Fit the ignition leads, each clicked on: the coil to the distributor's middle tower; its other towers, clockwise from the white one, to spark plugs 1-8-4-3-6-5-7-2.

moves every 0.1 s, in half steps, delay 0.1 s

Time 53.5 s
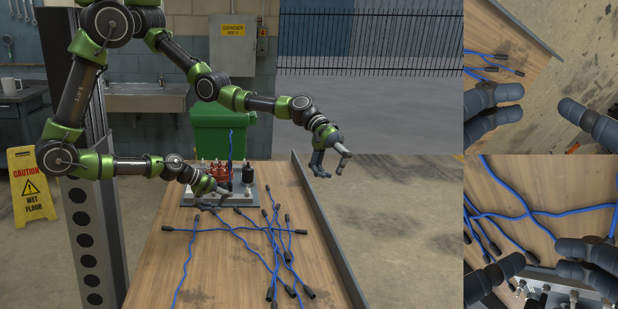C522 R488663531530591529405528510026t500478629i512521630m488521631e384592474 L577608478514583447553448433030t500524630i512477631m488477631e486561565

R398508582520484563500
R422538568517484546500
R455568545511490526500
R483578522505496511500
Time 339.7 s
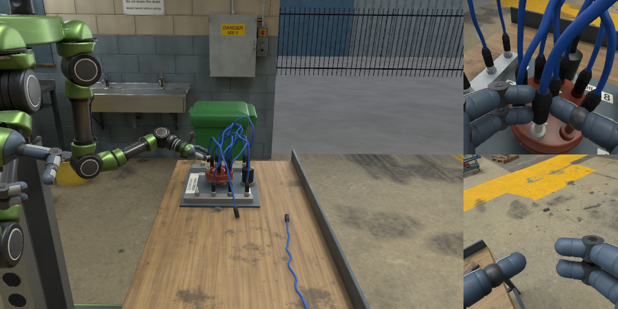C522 R434564367580540456449508415026t500478629i512521630m488521631e374621411 L478654629585541533535501406011t500515630i512487628m488487630e357642574

L497522502
L498522501
L498522504
L498528501i500510495
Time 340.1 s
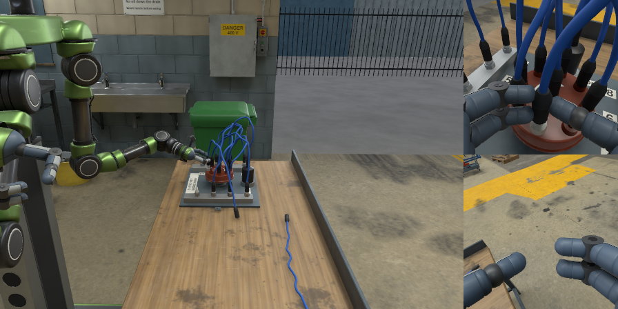C522 R434564367580540456449508415026t500478629i512521630m488521631e374621411 L478658629585541532535501406011t500515630i512487628m488487630e357642574

L499534503
L499542503t500483490i500511494m500517489
L502542503t500481488i500513493m500518488
L499542503499500503500t500478481i500515492m500518491
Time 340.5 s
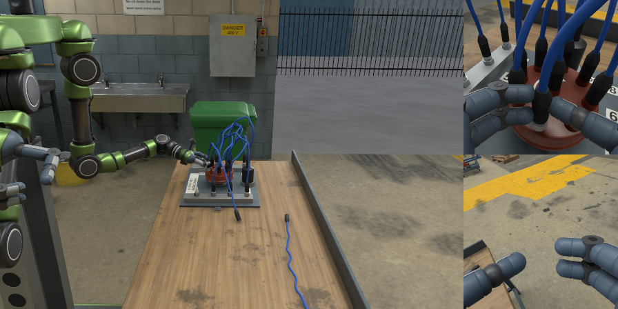C522 R433564366580540456449508415026t500478629i512521630m488521631e374621411 L478661629586540533535501406011t500515630i512487629m488487629e357642574

L502532503
L499528503
L499522503t500479484
L499512503
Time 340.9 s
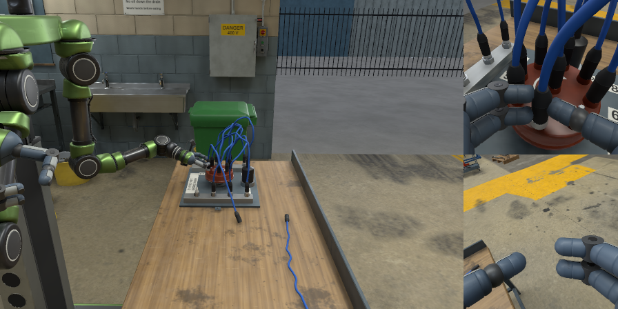C522 R433564366580540456449508415026t500478629i512521630m488521631e374621411 L478662628585540533536502407010t500514628i512487629m488486629e357642574

L497504502
L497502502
hold
hold
